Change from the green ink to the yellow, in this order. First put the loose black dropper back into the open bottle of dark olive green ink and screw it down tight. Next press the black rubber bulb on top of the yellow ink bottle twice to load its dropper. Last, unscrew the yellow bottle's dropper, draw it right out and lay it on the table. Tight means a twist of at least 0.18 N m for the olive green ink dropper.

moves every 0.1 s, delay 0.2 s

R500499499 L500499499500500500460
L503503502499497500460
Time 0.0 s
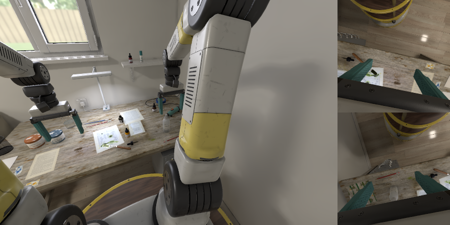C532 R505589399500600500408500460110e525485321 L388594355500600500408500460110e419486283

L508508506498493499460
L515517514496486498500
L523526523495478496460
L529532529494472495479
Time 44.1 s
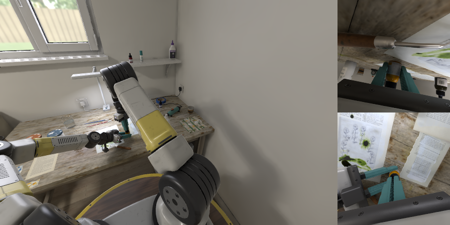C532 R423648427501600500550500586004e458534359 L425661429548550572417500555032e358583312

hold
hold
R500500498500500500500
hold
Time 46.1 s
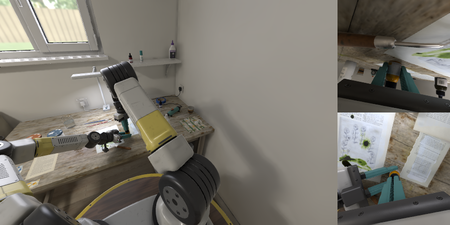C532 R423648427500600500550500586004e458534359 L425661429548550572417500555032e358583312

hold
hold
hold
hold
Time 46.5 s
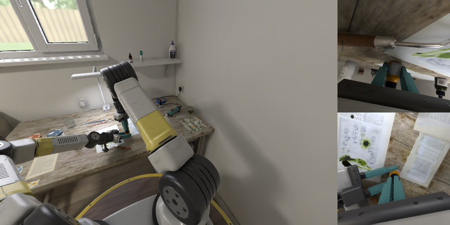C532 R423648427500600500550500586004e458534359 L425661429548550572417500555032e358583312

hold
hold
hold
hold
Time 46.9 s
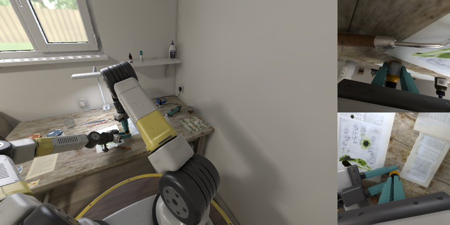C532 R423648427500600500550500586004e458534359 L425661429548550572417500555032e358583312

hold
hold
R501500500500500500533
hold
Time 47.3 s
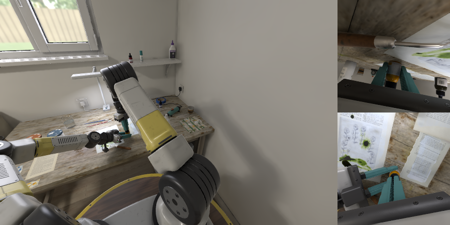C532 R423648427500600500550500586004e458534359 L425661429548550572417500555032e358583312

hold
hold
R500500498
hold
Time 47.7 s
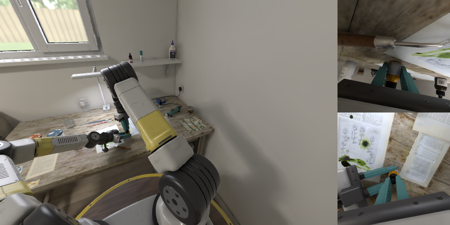C532 R423648427500600500550500586025e458534359 L425661429548550572417500555032e358582312

hold
R501500499
R501502500
R502505500
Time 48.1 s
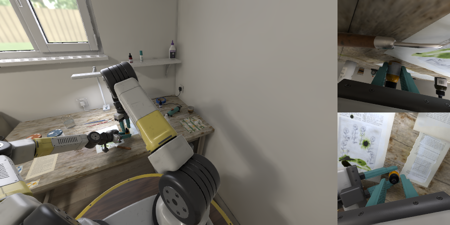C532 R423648427500600500550500586037e458534359 L425661429548550572417500555032e358583312

R502508500
R501508500
R501506500
hold
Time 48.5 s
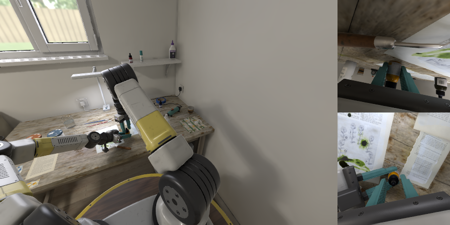C532 R424651427500600500550500586037e458536360 L425661429548550572417500555032e358583312

hold
R501499499
hold
hold
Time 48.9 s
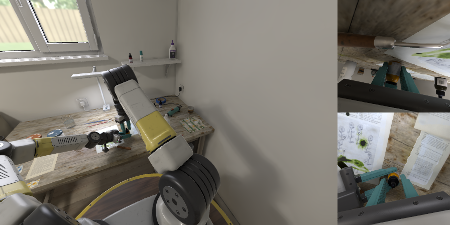C532 R424652427500600500550500586037e457537360 L425661429548550572417500555032e358583312

hold
hold
hold
hold
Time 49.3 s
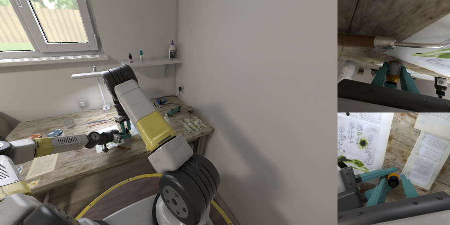C532 R424652427500600500550500586037e457537360 L425661429548550572417500555032e358583312

hold
hold
hold
hold
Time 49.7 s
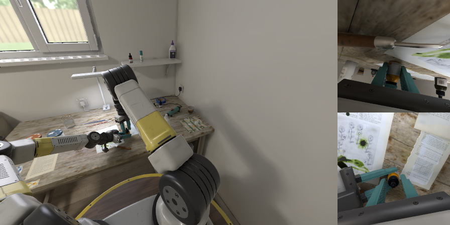C532 R424652427500600500550500586037e457537360 L425661429548550572417500555032e358583312

hold
hold
hold
hold
